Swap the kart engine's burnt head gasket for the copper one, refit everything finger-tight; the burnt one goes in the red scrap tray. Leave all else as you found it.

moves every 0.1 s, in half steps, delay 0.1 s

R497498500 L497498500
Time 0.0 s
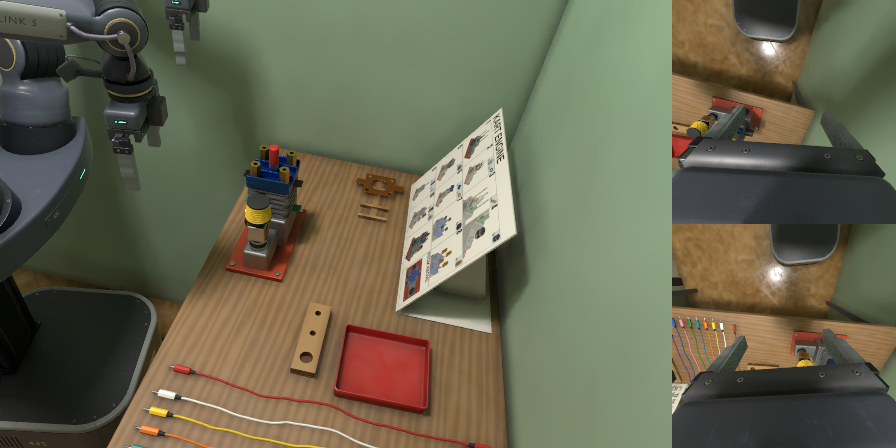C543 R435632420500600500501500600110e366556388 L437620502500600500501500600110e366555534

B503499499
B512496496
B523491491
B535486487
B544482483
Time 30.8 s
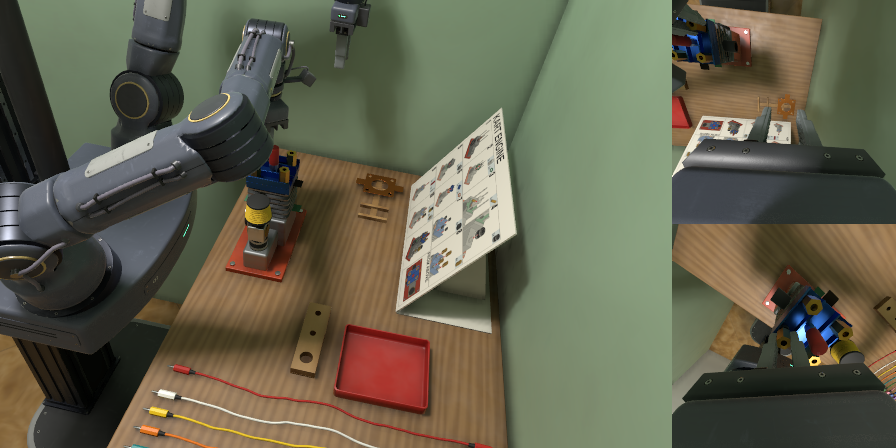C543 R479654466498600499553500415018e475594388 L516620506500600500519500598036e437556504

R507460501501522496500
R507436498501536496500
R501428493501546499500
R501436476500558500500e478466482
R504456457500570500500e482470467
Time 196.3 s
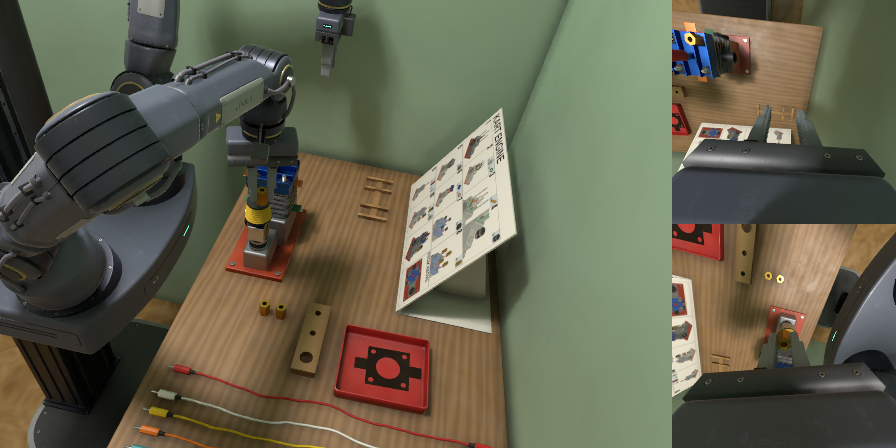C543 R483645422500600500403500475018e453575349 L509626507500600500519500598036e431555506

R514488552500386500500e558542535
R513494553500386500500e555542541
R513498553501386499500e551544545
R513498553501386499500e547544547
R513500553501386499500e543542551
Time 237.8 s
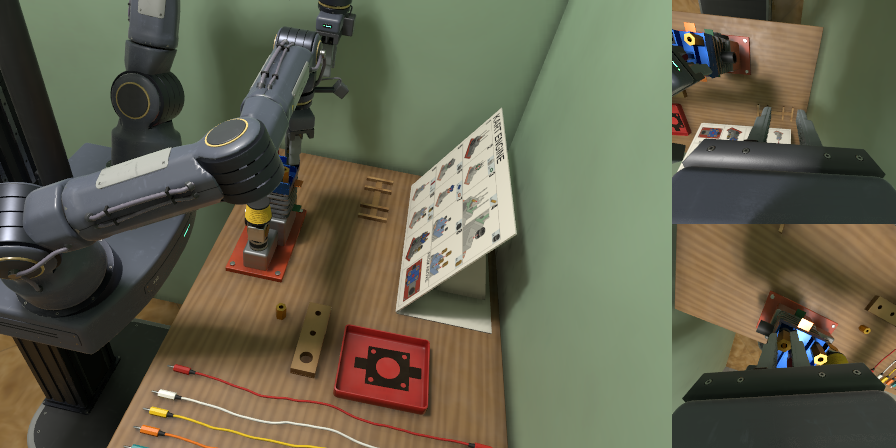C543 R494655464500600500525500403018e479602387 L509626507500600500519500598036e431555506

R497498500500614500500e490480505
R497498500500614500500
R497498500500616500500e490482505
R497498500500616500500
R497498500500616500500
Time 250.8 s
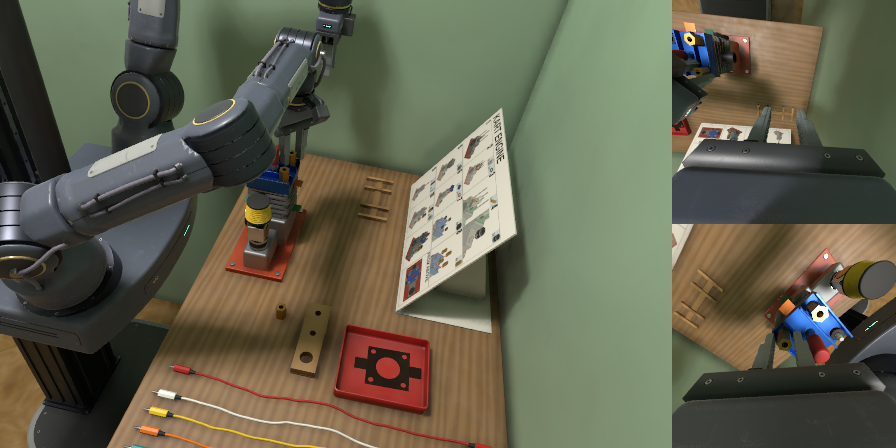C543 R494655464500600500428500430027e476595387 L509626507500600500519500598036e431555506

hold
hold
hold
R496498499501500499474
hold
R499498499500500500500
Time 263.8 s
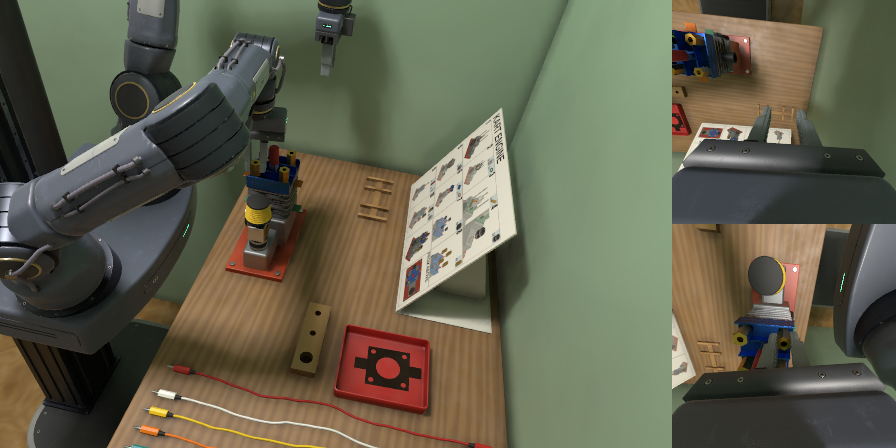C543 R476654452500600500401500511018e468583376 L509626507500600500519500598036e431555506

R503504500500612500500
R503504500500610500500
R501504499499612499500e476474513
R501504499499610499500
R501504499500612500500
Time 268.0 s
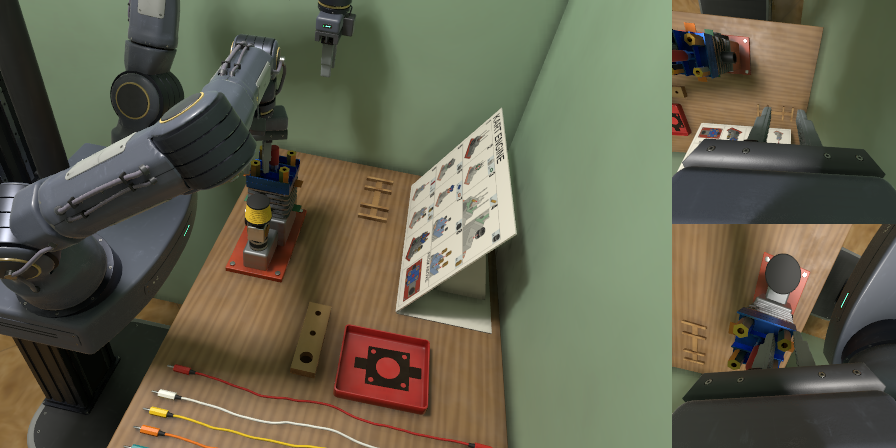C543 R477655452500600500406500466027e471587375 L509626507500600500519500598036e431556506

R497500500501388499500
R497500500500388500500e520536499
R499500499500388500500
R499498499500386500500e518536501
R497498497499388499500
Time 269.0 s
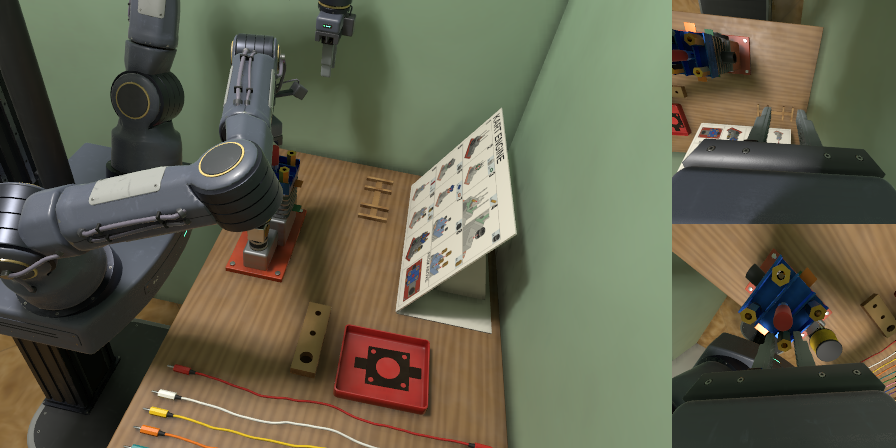C543 R477655452500600500562500421027e479603375 L509626507500600500519500598036e431555506

R499498499500500500500
hold
hold
R496500499500500500474
hold
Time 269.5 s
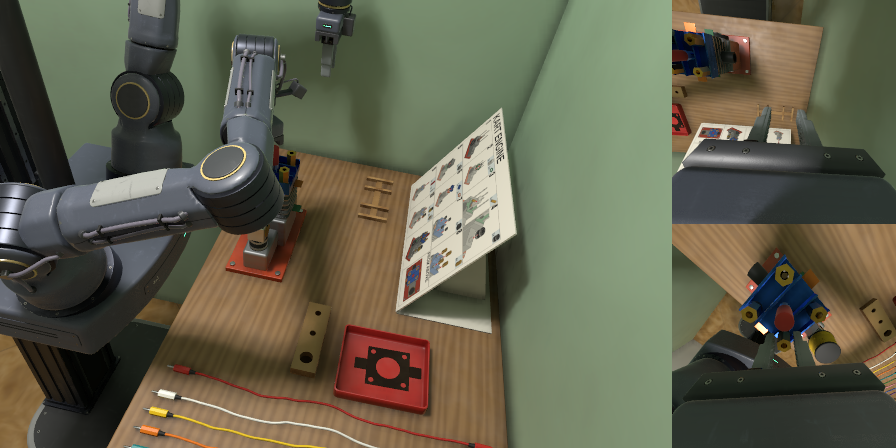C543 R477655452500600500563500423027e480603375 L509626507500600500519500598036e431556506

hold
R499498499
hold
hold
hold
hold
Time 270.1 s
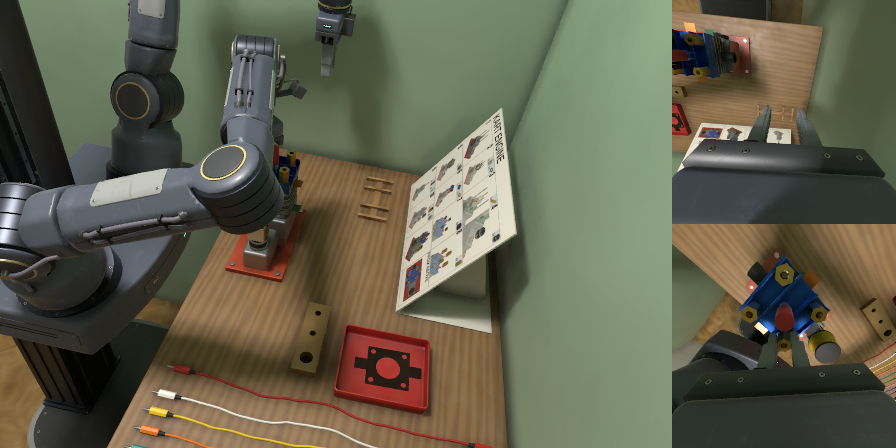C543 R477655452500600500564500423018e480603375 L509626507500600500519500598036e431556506

R497498497501508499500
R497498497501546499500
R497498497500588500500e491478497
R496498499500610500500
R497498500500614500500e486470500
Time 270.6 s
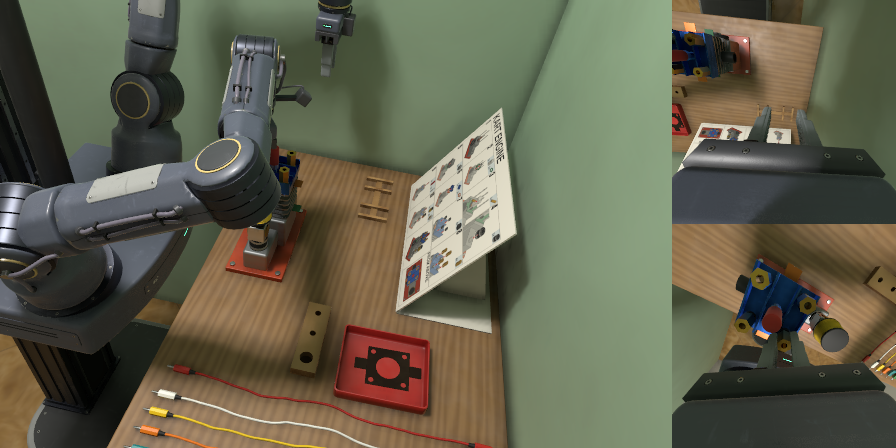C543 R477655452500600500527500404018e479601374 L509626507500600500519500598036e431555506

R497498500500616500500
R497498500500612500500e484470502
R497498500500616500500
R497498500500616500500e482468505
R497498500500614500500
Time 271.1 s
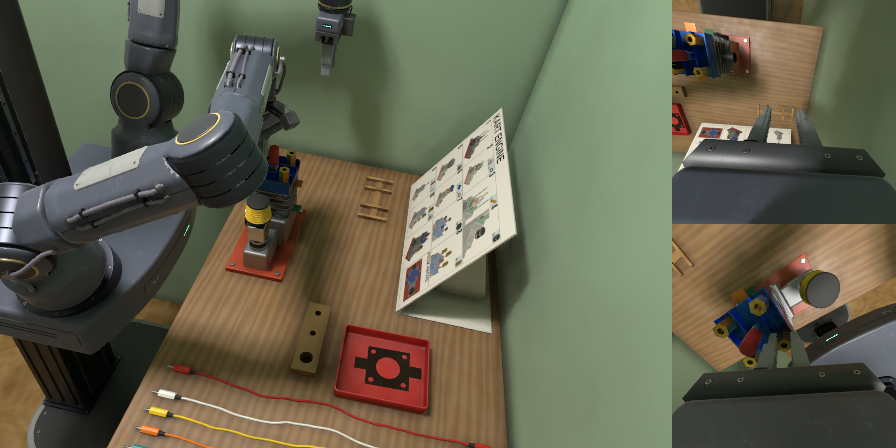C543 R477655452500600500432500427018e474592374 L509626507500600500519500598036e431555506

R499498501500614500500
R497498503500616500500e478468509
R499498501500614500500
R499498501500616500500
R500498503500614500500e478470512
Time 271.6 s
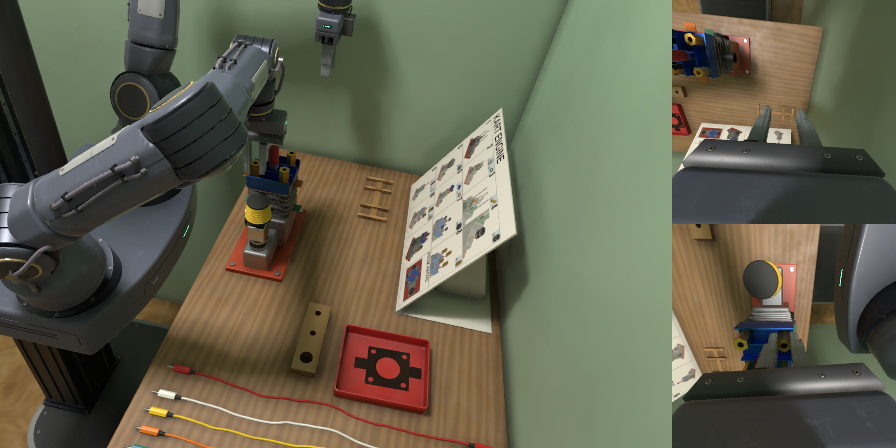C543 R476655452500600500402500520018e468583375 L509626507500600500519500598036e431556506

R500498503500614500500
R500498503500614500500
R501498501500616500500e475472515
R501498501500616500500
R501498501500614500500
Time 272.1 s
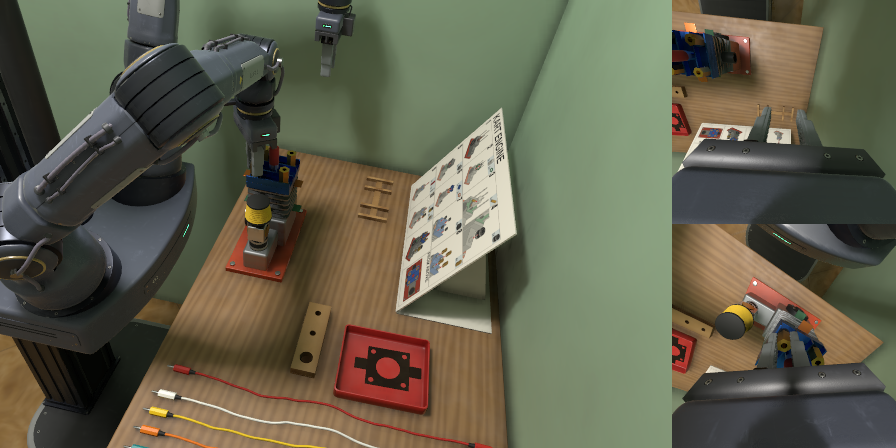C543 R476655452500600500466500594018e461575378 L509626507500600500519500598036e431555506

R501498501500616500500e472476518
R501498501500616500500
R501498499500616500500
R501498499500614500500e475480518
R501500499500614500500
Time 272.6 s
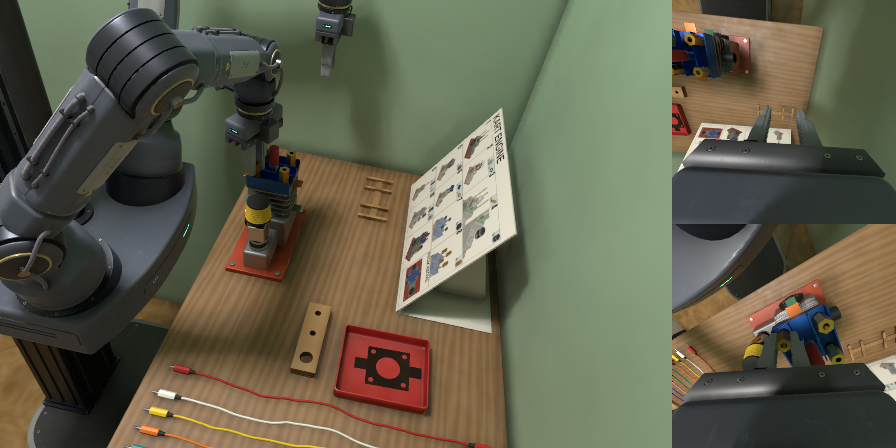C543 R476655452500600500563500577018e454568382 L509626507500600500519500598036e431555506

R501500499500614500500
R501498499500608500500
R500498497500570500500
hold
hold
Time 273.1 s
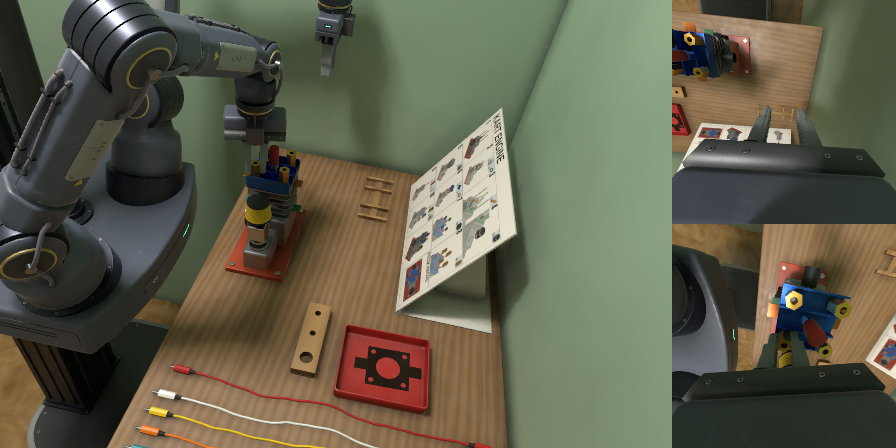C543 R476655452500600500600500507018e447564387 L509626507500600500519500598036e431555506

hold
R500498497499500499514
R500498497499500499509
hold
hold
R496500499500474500500e513508493
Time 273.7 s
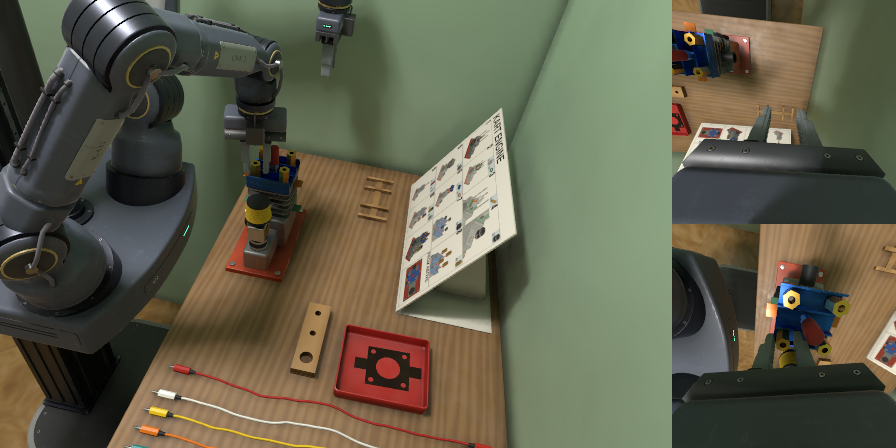C543 R477655452500600500600500506027e447564387 L509626507500600500519500598036e431555506

R496500499500432500500
R497500497500400500500
R499500499500388500500e532522481
R499498499500388500500
R499498499500390500500
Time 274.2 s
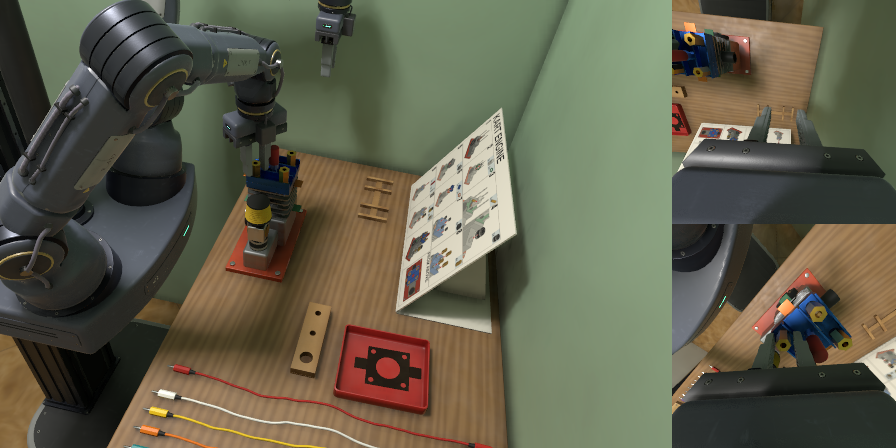C543 R477655452500600500572500570027e452567384 L509626507500600500519500598036e431555506

R497498497500386500500
R496500499500386500500e532528483
R497500500500386500500
R499500499500388500500
R499498499500390500500e529530486
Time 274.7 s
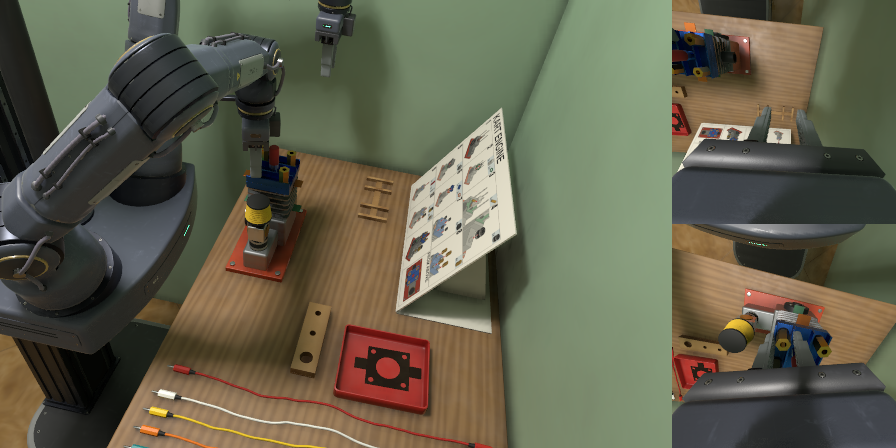C543 R477655452500600500478500598027e459573379 L509626507500600500519500598036e431555506

R497498497500390500500
R497500497500386500500
R496500499500388500500e528532491
R499500499500386500500
R499498499500388500500
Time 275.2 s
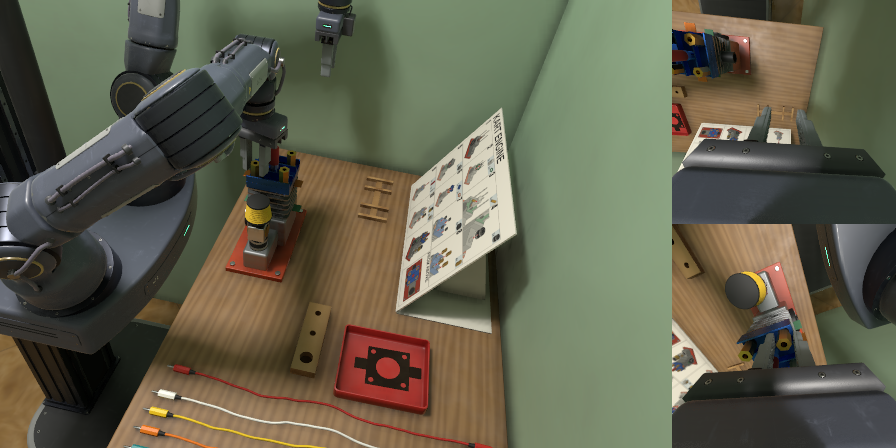C543 R476655452500600500406500535027e466581376 L509626507500600500519500598036e431555506

R499498499500388500500e525534494
R496498499500386497500
R497500497501388499500e524538495
R497500500500388500500
R499500499500388500500
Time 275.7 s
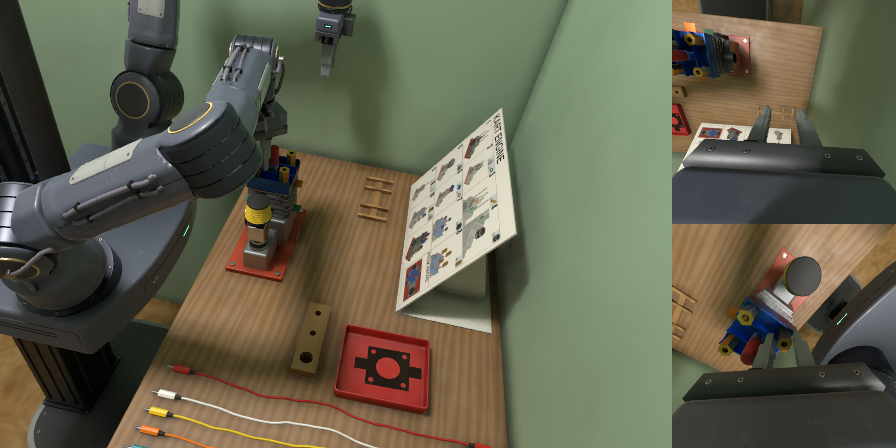C543 R477655452500600500421500439027e472589374 L509626507500600500519500598036e431555506

R499498499500388500500e520534499
R497500497500388500500
R497500497500390500500e517534502
R496498499501386499500
R499498499501386499500e514534502
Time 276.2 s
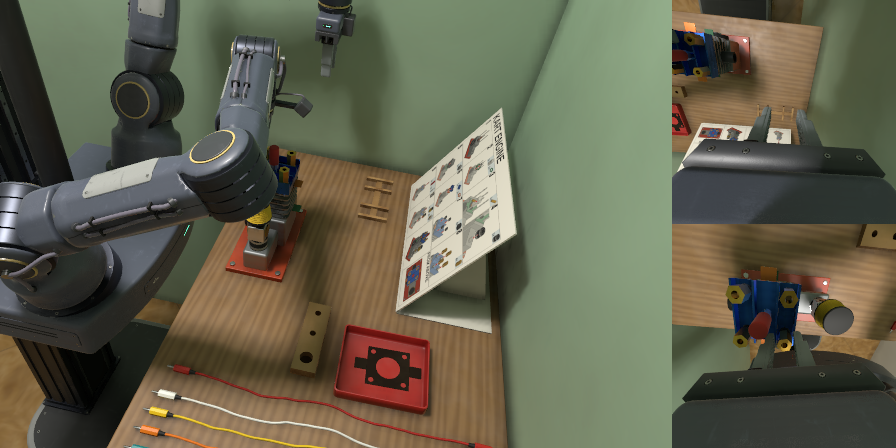C543 R477655452500600500508500400027e477598374 L509626507500600500519500598036e431555506

R499498499500412500500
R499500499499454499500
R497500500500486500500
R496500499
hold
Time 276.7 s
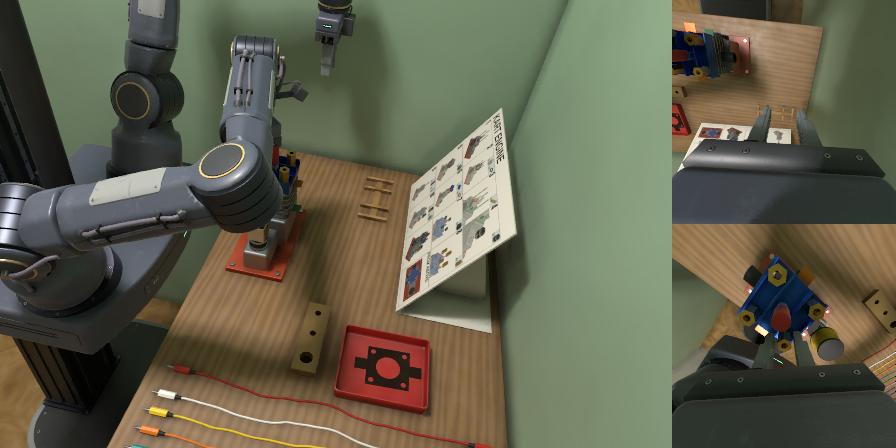C543 R477655452500600500556500417027e479603375 L509626507500600500519500598036e431556506

R497498497500500500474
hold
hold
hold
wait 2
R499498499501524499500
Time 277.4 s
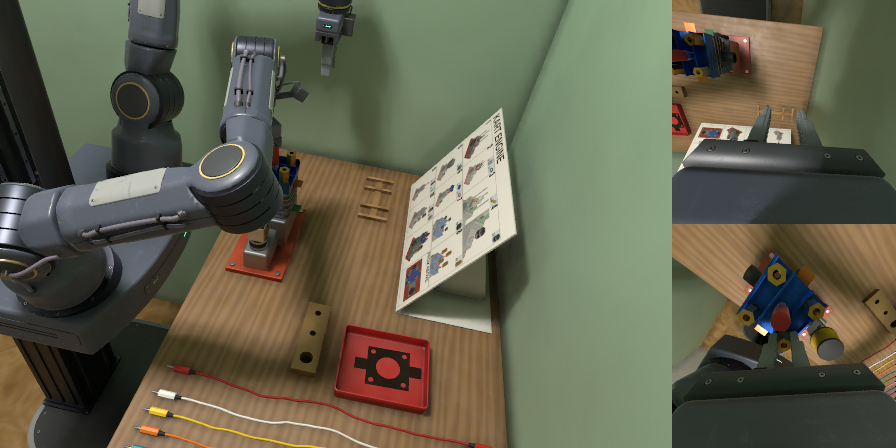C543 R477655452500600500556500417018e479603374 L509626507500600500519500598036e431556506

R499498499501568499500e493484499
R499498499500600500500
R497498500499610499500e487472499
R497498500499610499500
R497498500499614499500
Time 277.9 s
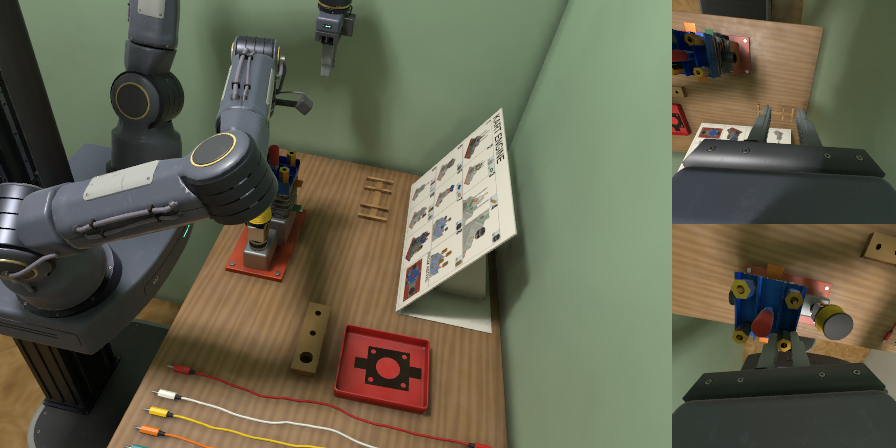C543 R477655452500600500499500400018e477598374 L509626507500600500519500598036e431556506

R497498500499612499500e484468502
R497498500500612500500
R497498500500612500500
R499498501499614499500e479466508
R499498501500614500500
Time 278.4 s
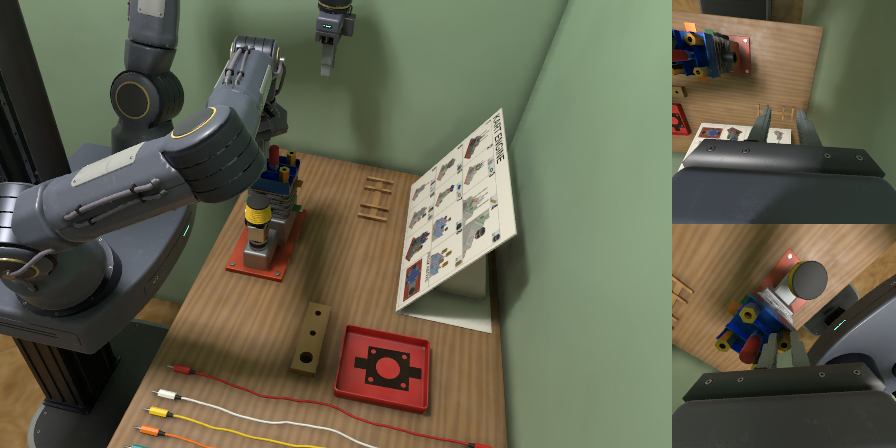C543 R477655452500600500415500447018e473589374 L509626507500600500519500598036e431555506

R499498501500612500500
R499498501500612500500e478470509
R499498501500614500500
R499498501500612500500
R499498501500610500500e476472513
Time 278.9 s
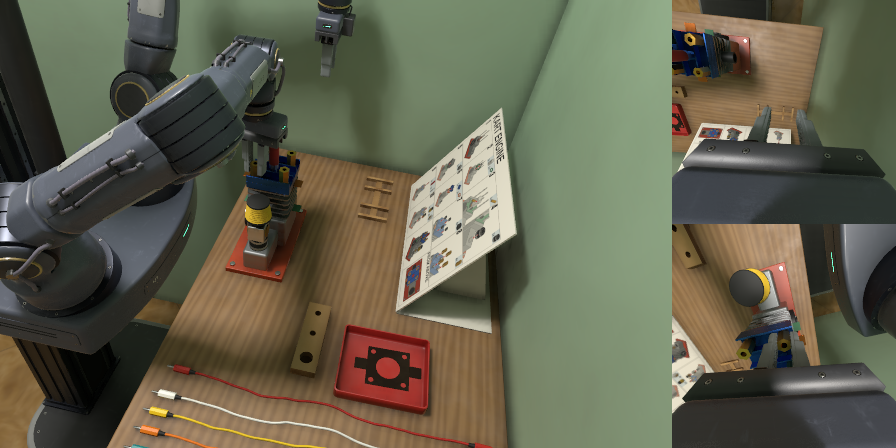C543 R476655452500600500410500545018e466581376 L509626507500600500519500598036e431555506

R499498501500610500500
R500498500500612500500
R500498500500612500500e475476515
R500498500500614500500
R500498500500612500500
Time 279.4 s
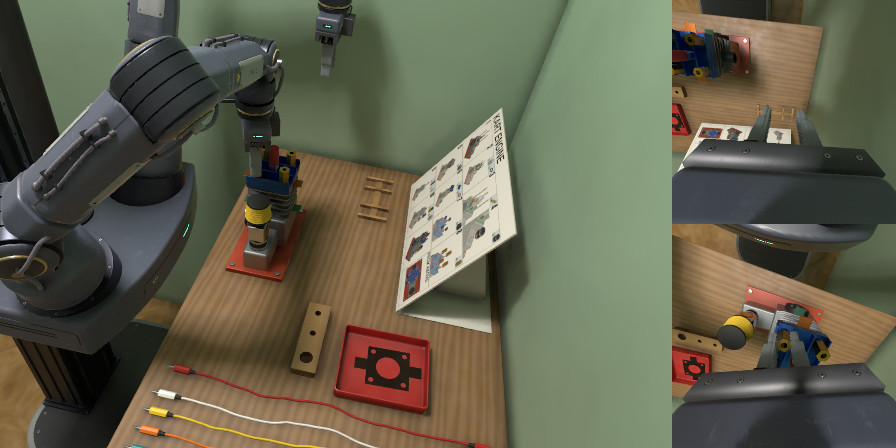C543 R476655452500600500489500599018e459573379 L509626507500600500519500598036e431555506

R500498500500612500500
R500498500500612500500e475480518
R500498500500612500500
R500498500500614500500
R500498500500612500500
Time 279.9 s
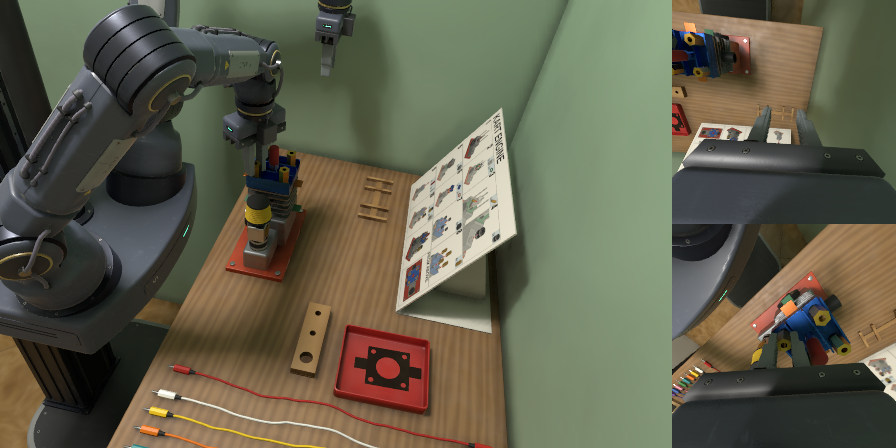C543 R476655452500600500578500563018e452567384 L509626507500600500519500598036e431555506

R499498499500588500500e482488513
R499498499500546500500
hold
hold
R499498499500500500515
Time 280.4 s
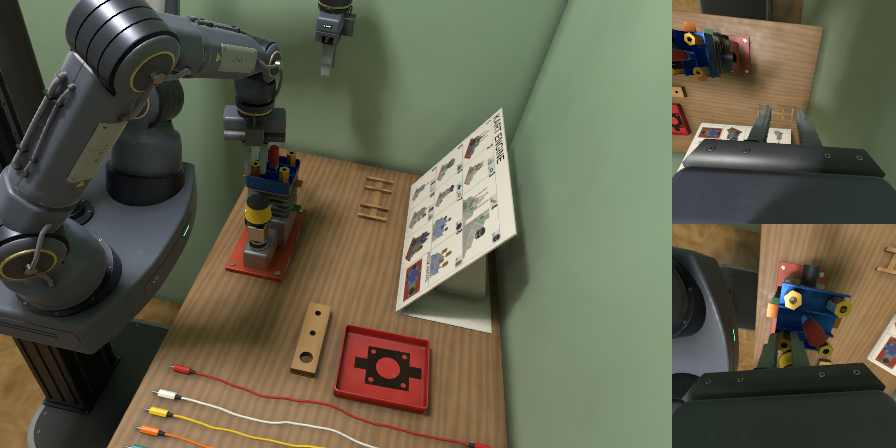C543 R476655452500600500600500507018e448564387 L509626507500600500519500598036e431555506

R499498499500500500509
hold
hold
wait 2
R497500497500492500500
R497500497500452500500
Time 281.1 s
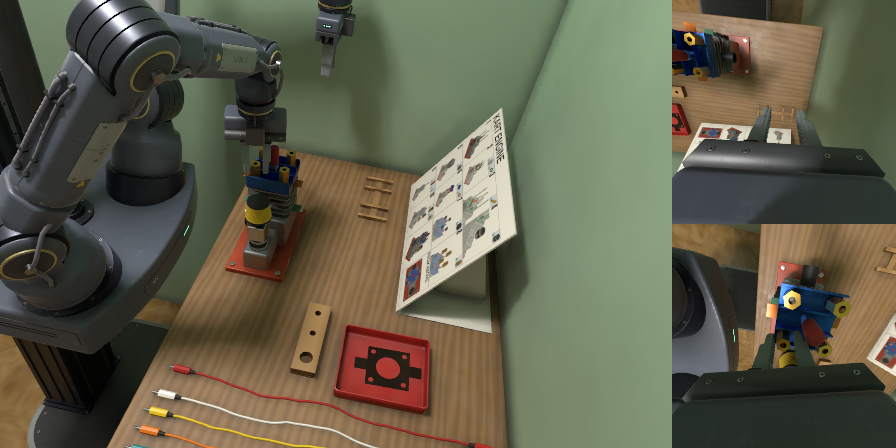C543 R477655452500600500600500507027e448564387 L509626507500600500519500598036e431555506

R497500497500410500500
R499498499500390500500
R499498499500384500500e533524479
R499498499500384500500
R497500497500380500500
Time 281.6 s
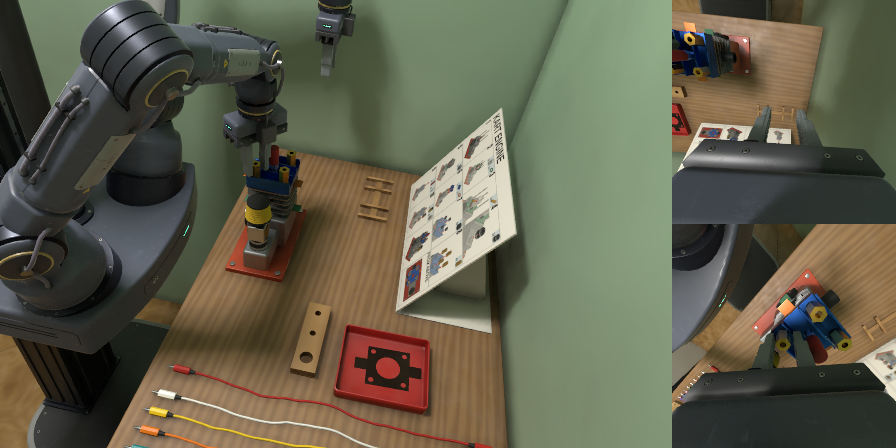C543 R477655452500600500570500571027e453568383 L509626507500600500519500598036e431555506

R497500500500382500500e531526482
R496500499500382500500
R499498499500384500500
R499498499500384500500e531532485
R497500497500382500500
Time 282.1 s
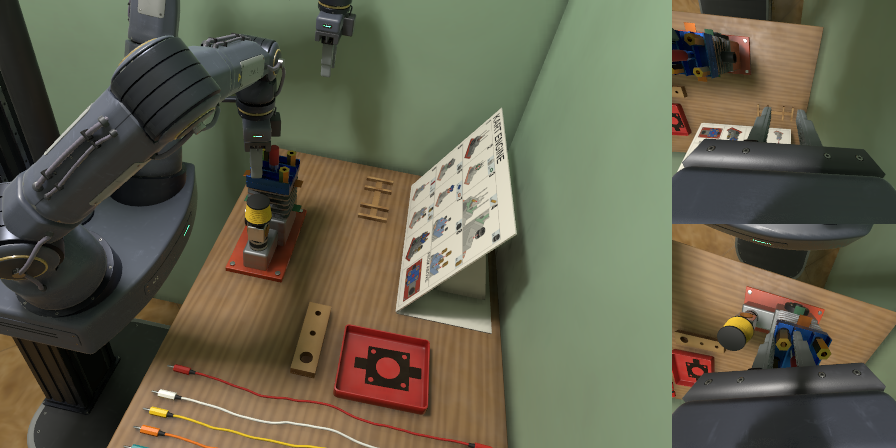C543 R477655452500600500473500596027e461574379 L509626507500600500519500598036e431555506

R497500497500382500500
R496498499500384500500e528534491
R497498500500382500500
R499500499500382500500
R499500499500384500500e525534494
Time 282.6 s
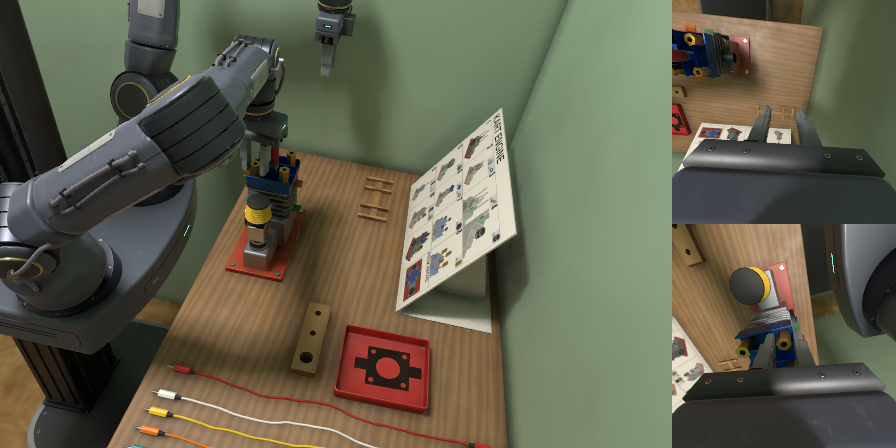C543 R477655452500600500403500523027e468583376 L509626507500600500519500598036e431556506

R497500497500386500500
R499498499500384500500e524538495
R497498500501382499500
R497498500501390499500e521536498
R497500497500430500500
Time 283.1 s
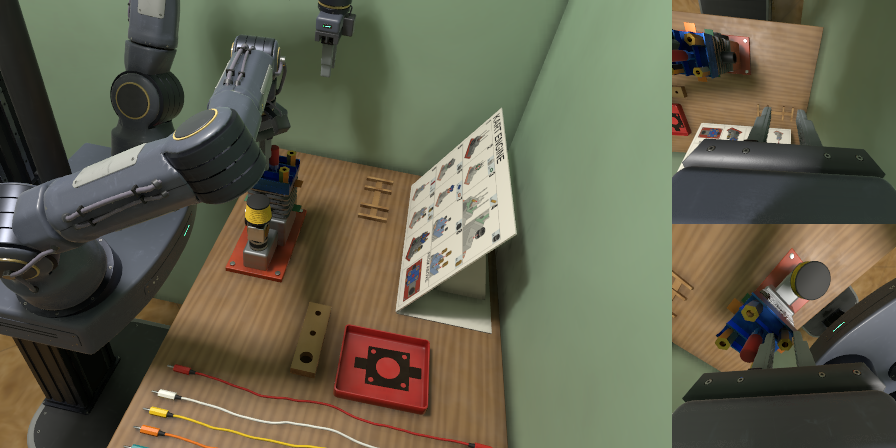C543 R477655452500600500431500428027e474592374 L509626507500600500519500598036e431556506

R497500497500472500500
hold
hold
R499498499500500500474
hold
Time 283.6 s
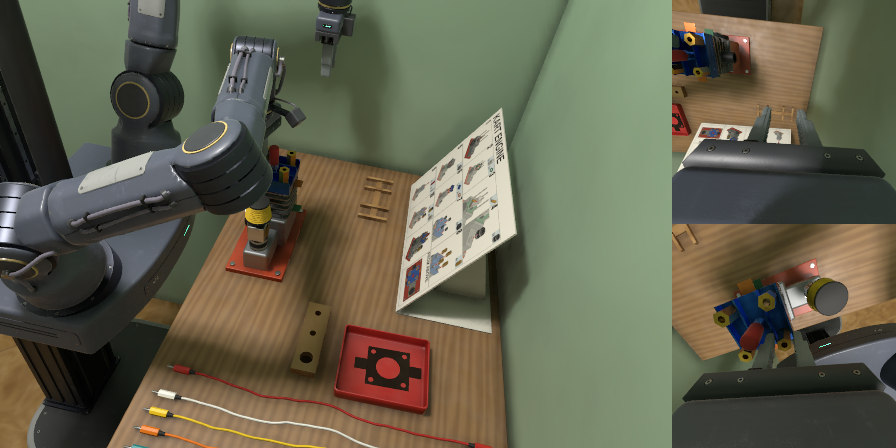C543 R477655452500600500456500410027e476595374 L509626507500600500519500598036e431555506

hold
hold
hold
hold
R497500500500508500500
R497500500500546500500
